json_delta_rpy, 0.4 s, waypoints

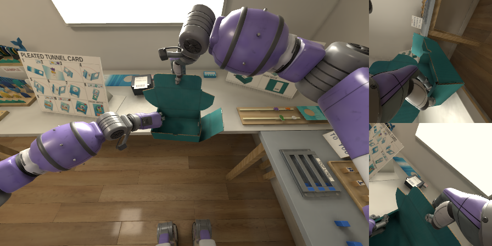R 565 -9 1039, 2 1 -100, 96 28 2, 0, tips 20 47 121, 22 60 127, 4 52 124, -12 46 120. L 515 108 861, 69 3 -72, -5 100 -1, 5, tips 13 -35 124, 21 -53 125, 4 -57 125, -13 -51 121. Base. Camera 147 -5 1329, 59 -4 -80, -7 -100 0

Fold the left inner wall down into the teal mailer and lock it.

{"right": {"position": {"x": 2.1, "y": -0.6, "z": -4.8}, "rotation": {"roll": -0.4, "pitch": 0.7, "yaw": -0.2}, "thumb": {"thumb_x": -5.4, "thumb_y": 29.1, "thumb_z": -18.2}, "index": {"index_x": -1.7, "index_y": -20.9, "index_z": -8.1}, "middle": {"middle_x": 1.5, "middle_y": -14.2, "middle_z": -8.6}, "ring": {"ring_x": 0.6, "ring_y": -3.1, "ring_z": -1.5}}, "left": {"position": {"x": -0.4, "y": 2.3, "z": -7.3}, "rotation": {"roll": 0.7, "pitch": 2.2, "yaw": 0.7}, "grip": 0.06, "thumb": {"thumb_x": -0.1, "thumb_y": 1.1, "thumb_z": 0.0}, "index": {"index_x": -0.2, "index_y": -1.2, "index_z": 0.0}, "middle": {"middle_x": 0.0, "middle_y": -1.1, "middle_z": 0.0}, "ring": {"ring_x": 0.4, "ring_y": -1.4, "ring_z": 0.8}}, "base": {"forward": 0.5, "left": -0.6, "turn_left": 0.0}}
